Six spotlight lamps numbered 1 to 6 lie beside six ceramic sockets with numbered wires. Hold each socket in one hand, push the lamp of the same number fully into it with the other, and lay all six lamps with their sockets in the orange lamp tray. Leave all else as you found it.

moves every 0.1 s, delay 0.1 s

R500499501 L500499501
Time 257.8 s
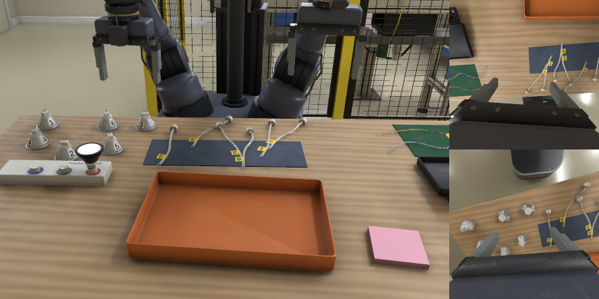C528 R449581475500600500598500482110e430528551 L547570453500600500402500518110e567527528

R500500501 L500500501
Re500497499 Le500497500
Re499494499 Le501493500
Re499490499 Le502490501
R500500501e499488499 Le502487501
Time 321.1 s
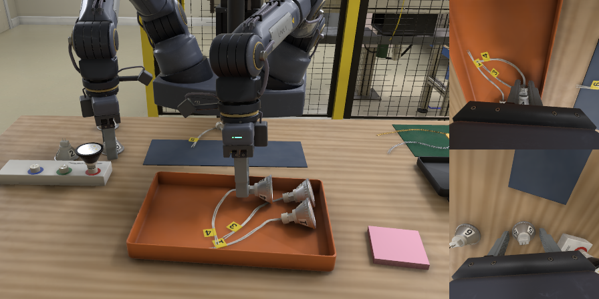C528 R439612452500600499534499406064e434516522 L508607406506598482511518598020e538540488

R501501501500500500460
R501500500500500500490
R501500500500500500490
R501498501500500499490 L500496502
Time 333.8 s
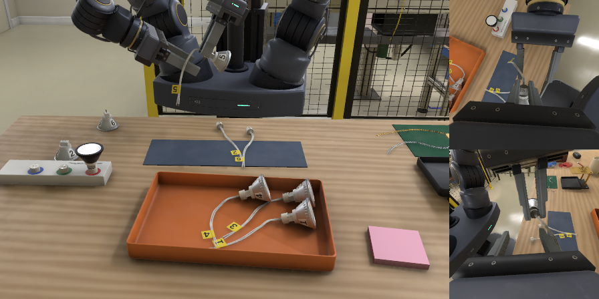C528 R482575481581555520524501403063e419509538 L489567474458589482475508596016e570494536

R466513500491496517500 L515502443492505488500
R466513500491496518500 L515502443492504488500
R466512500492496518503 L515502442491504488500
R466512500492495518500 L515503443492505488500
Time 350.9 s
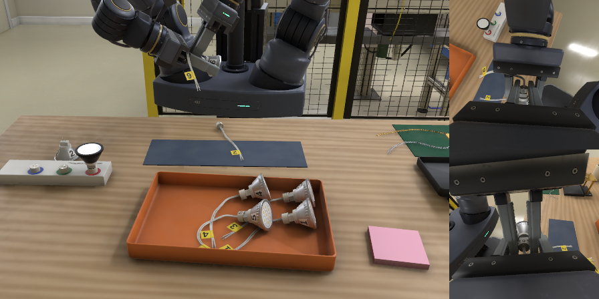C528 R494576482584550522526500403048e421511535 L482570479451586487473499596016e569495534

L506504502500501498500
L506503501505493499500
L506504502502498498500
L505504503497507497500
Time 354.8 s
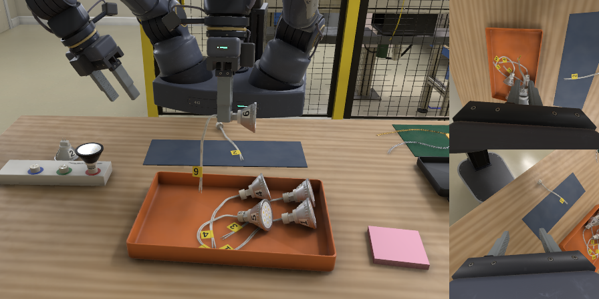C528 R447585460543590511576471442064e419516530 L500575412499597475510525596016e539524496

R474508486492487511500
R475509485492487510500
R476509486493487510500
R477509488493487510500
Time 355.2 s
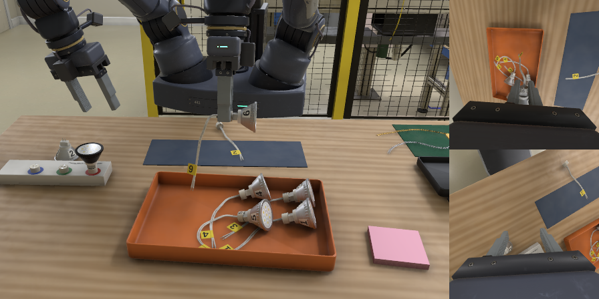C528 R437589454529595508588476460067e420518527 L500575412499597474510526596016e539525496

R478509488494487511500
R478510488495487511500
R477510487495487510500
R477509487496487510500
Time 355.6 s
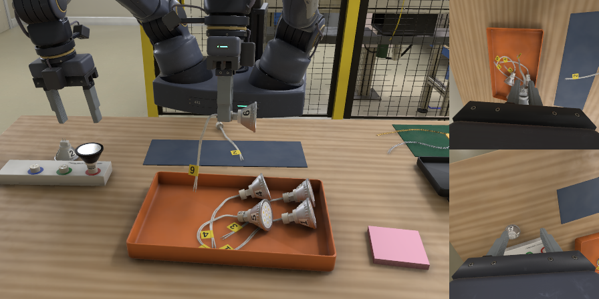C528 R426593448511599504598489482067e421521524 L500575412498597474510526596016e539524496

R479509489496487510500
R488505493497492507500
R496501499
hold
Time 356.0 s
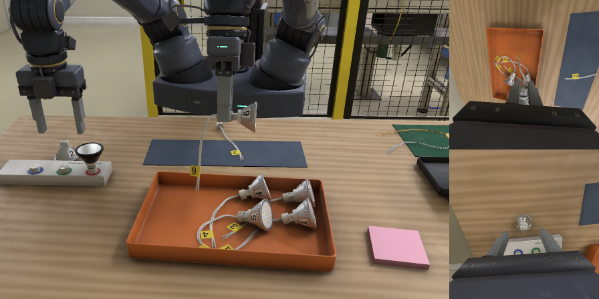C528 R419597444500600500600500496067e422524521 L500575412498597474510526596016e539524496

R501499501500500500500
hold
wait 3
R500517501 L494522499
R500533501 L488543496
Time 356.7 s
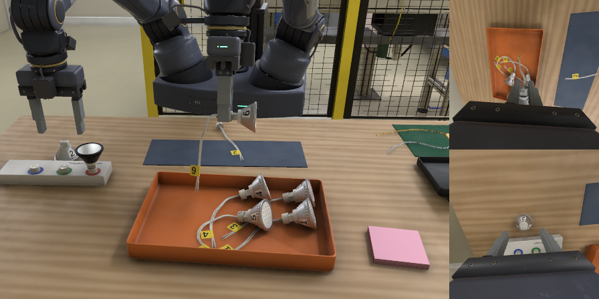C528 R419597444500600500600500496067e422524521 L500575412498597474510526596016e539524496

R499532501 L486551493
R500518501 L487544494499500501500
R500510501 L489535497
R501508501 L491527498
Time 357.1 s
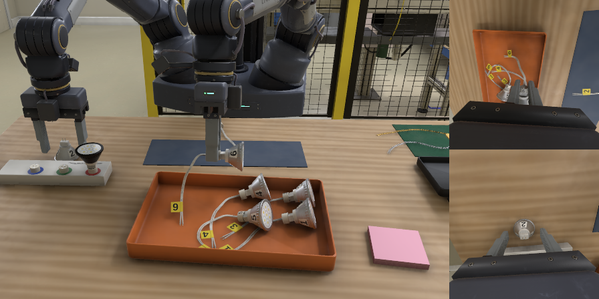C528 R419608444500600500600500496067e421527519 L494594410498597474510526596016e535532493

R500507501 L492524497
R501506501 L494520497
R501504501 L496512499
hold
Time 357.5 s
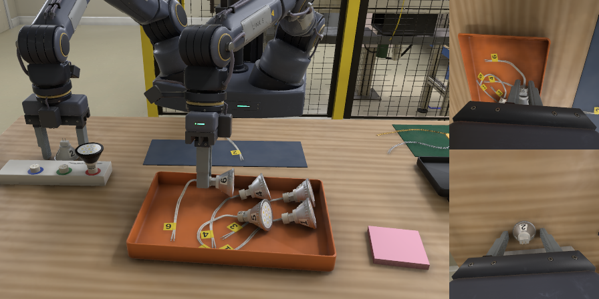C528 R419611444500600500600500496067e421528518 L491604408498597474509526596016e533538490

hold
R500500501500500500460 L501499501500500500511
R500500501500500500460
R500500501500500500460
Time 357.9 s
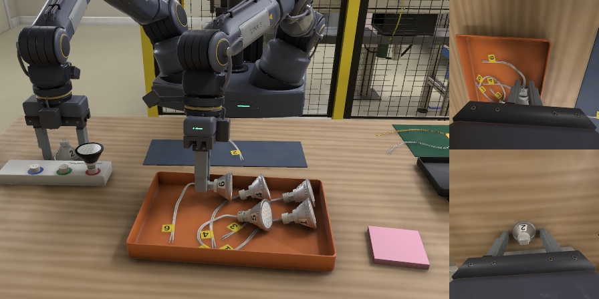C528 R419612444500600500600500496067e421528518 L490606408498596474509526596016e532538490

hold
hold
R501500501500500500460
R501500501500500500490
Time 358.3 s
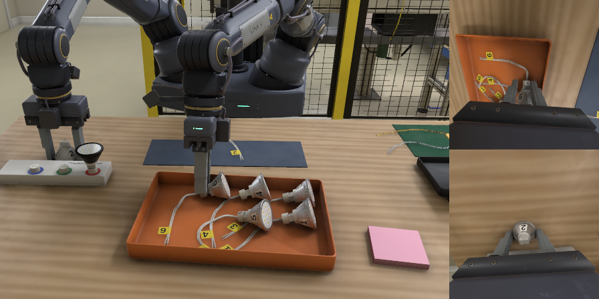C528 R419612444500600500600500496049e421528518 L490606408498597474509526596027e532538490

R501500501500500500490
R501498501500501500490 L501496501
R503484503500502499500 L501480504
R506469505501504497500 L501464507
R511466509502508493500 L501461512500497501500
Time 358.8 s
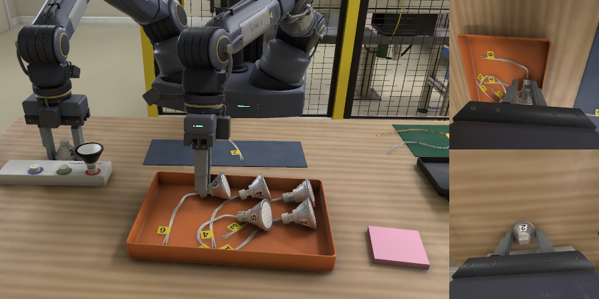C528 R419610444501600500600499495048e421527519 L490603408498597474509526596027e532537491

R515473512504512490500 L502470514501493502500
R518479514505515489500 L503482518502488503500
R520481516506516488500e492496508 L503491522503484504500
R521485517506515488500 L503496524503482504500
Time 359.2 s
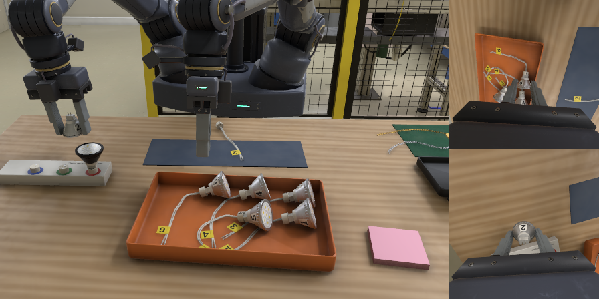C528 R425598448513599504597488479048e420523523 L491591414498597475499525597027e534528495

R522487518507515488500 L503498525503480504500
R523490519508514489500 L503499525503481504500
R524491520508514489500 L503499525503481504500
R524492520509514489500 L503498525503480504500
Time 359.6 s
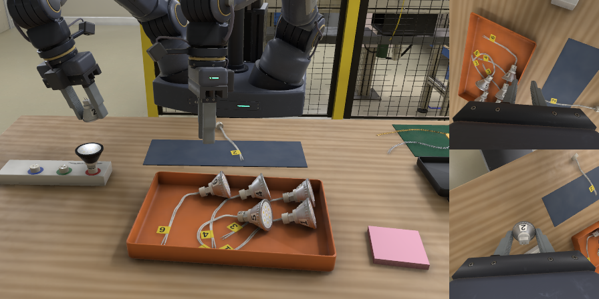C528 R434593455531595509587476457048e417520527 L492590424498598478472520594027e538520500

R523492520509514489500 L503498525503480504500
R524492520510514490500 L503499524503481503500
R524492520511513490500 L504499525504481503500
R524492520512513490500 L504499525504481503500
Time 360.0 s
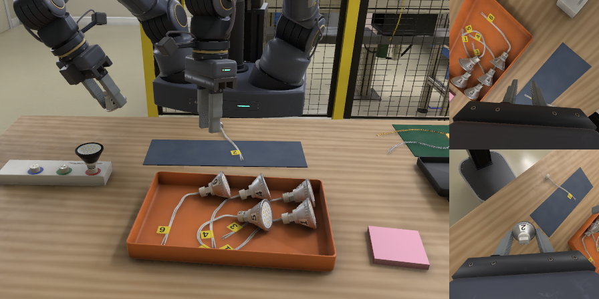C528 R443590463547587512571470436048e415517532 L493590434499598482445514582027e540513506

R523492519512512490500 L503498525503481503500
R524491520512512490500 L503498525503480503500
R523491520512512490500 L503498524503481502503
R523491520513511490500 L503499524503481502500
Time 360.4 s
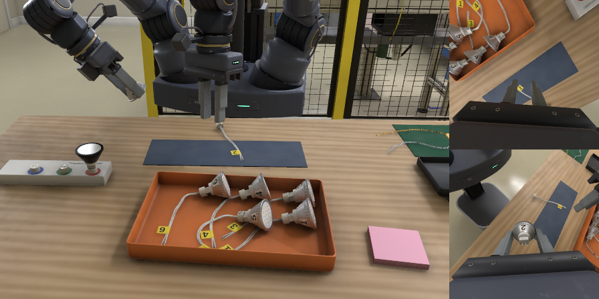C528 R453586471562577517554474420048e414514535 L494589444499599486423508564027e541508511

R522491519514510490500 L503500524503481502500
R523491519515510491500 L503500524503481502500
R523491519515509491500 L503502523503481501500
R523491520515509491500 L503503522503481501500
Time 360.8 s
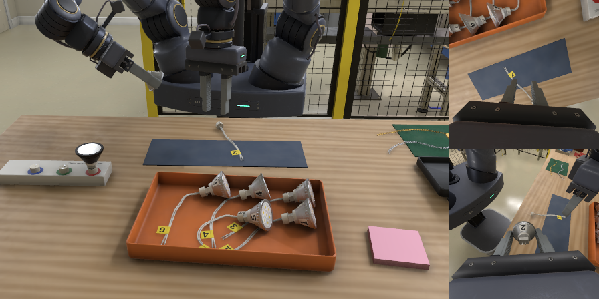C528 R463583479575563520537485408048e413513538 L495589454499600490408503540030e542503517

R521492519514508492500 L503504521502482501500
R514494512509505495500 L503505521502483501500
L502507521502483501500
L503508520503483501500
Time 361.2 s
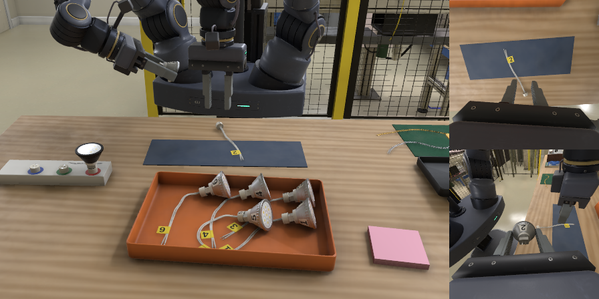C528 R471580486583551522526500403048e413511541 L496591463500600494401501514030e543500521

L502507520503483501500
L502507519502484501500
L503508520502483500500
L503508520502483500500
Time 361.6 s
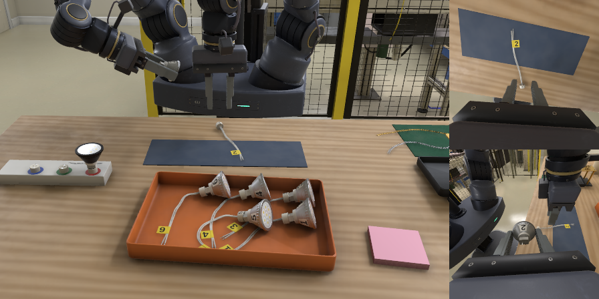C528 R471580486584550522526500403048e413511541 L497595471500600497401500490030e543499524

L503507518502484500500
L501503511502490500500
L501501505
L501500501500500500500
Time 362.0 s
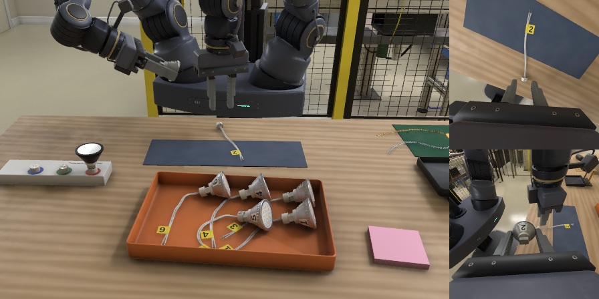C528 R471580486584550522526500403048e413511541 L498598477501600500405501468030e542497527

hold
L500502500
L499515500
L499529500
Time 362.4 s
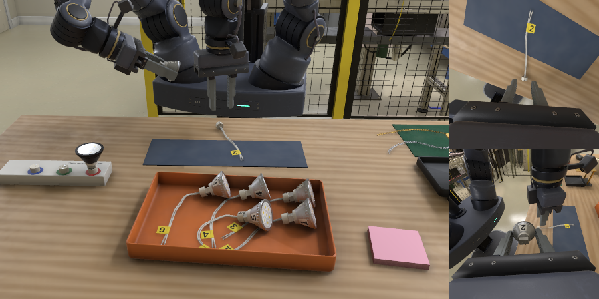C528 R471580486584550522526500403048e413511541 L498598477501600500405501468030e542497527

L500527500499500501500
L501518501
L501512501
L500510501
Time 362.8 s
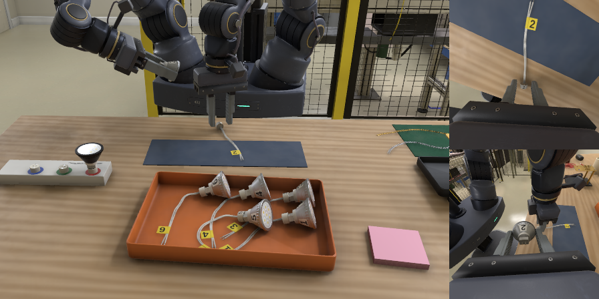C528 R471580486584550522526500403048e413511541 L497608477500600500405500468030e538500523

L500506500
hold
hold
L501499501500500500470
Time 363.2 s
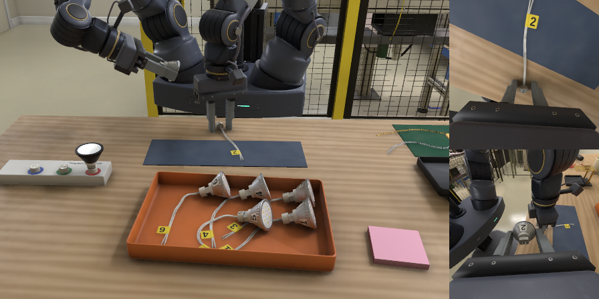C528 R471580486584550522526500403048e413511541 L497611477500600500405500468030e537501522

hold
hold
hold
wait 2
L500497501
